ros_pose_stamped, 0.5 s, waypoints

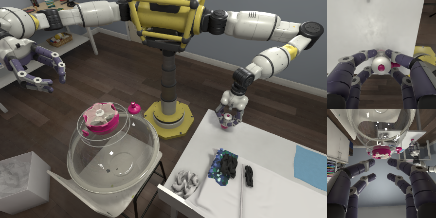R 891 -182 1196, 9 86 -50, -100 10 0, 40, tips 29 -33 234, 29 33 234, -29 32 234, -29 -33 235. L 417 576 717, 8 -2 -100, -16 -99 0, 25, tips 30 24 234, 29 -26 234, -29 -19 234, -29 17 233. Camera 1269 477 1655, -62 -26 -74, -37 93 -2
right_pose: {position: {x: 0.8909, y: -0.1821, z: 1.1956}, orientation: {x: -0.582, y: 0.642, z: 0.335, w: 0.371}}
right_gripper: {position: 0.0403}
right_thumb: {thumb_x: 0.0293, thumb_y: -0.0330, thumb_z: 0.2344}
right_index: {index_x: 0.0295, index_y: 0.0328, index_z: 0.2342}
right_middle: {middle_x: -0.0295, middle_y: 0.0325, middle_z: 0.2344}
right_ring: {ring_x: -0.0295, ring_y: -0.0325, ring_z: 0.2346}
left_pose: {position: {x: 0.4174, y: 0.5758, z: 0.7166}, orientation: {x: 0.996, y: -0.079, z: 0.040, w: 0.004}}
left_gripper: {position: 0.0246}
left_thumb: {thumb_x: 0.0302, thumb_y: 0.0237, thumb_z: 0.2338}
left_index: {index_x: 0.0295, index_y: -0.0265, index_z: 0.2338}
left_middle: {middle_x: -0.0295, middle_y: -0.0186, middle_z: 0.2335}
left_ring: {ring_x: -0.0295, ring_y: 0.0167, ring_z: 0.2329}

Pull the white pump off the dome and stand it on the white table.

right_pose: {position: {x: 0.8909, y: -0.1822, z: 1.1956}, orientation: {x: -0.581, y: 0.642, z: 0.335, w: 0.371}}
right_gripper: {position: 0.0409}
right_thumb: {thumb_x: 0.0295, thumb_y: -0.0330, thumb_z: 0.2351}
right_index: {index_x: 0.0295, index_y: 0.0329, index_z: 0.2341}
right_middle: {middle_x: -0.0295, middle_y: 0.0333, middle_z: 0.2347}
right_ring: {ring_x: -0.0295, ring_y: -0.0329, ring_z: 0.2347}
left_pose: {position: {x: 0.4177, y: 0.5754, z: 0.6971}, orientation: {x: 0.996, y: -0.078, z: 0.044, w: 0.005}}
left_gripper: {position: 0.0100}
left_thumb: {thumb_x: 0.0276, thumb_y: -0.0043, thumb_z: 0.2208}
left_index: {index_x: 0.0325, index_y: 0.0135, index_z: 0.2148}
left_middle: {middle_x: -0.0255, middle_y: 0.0134, middle_z: 0.2185}
left_ring: {ring_x: -0.0255, ring_y: -0.0133, ring_z: 0.2189}
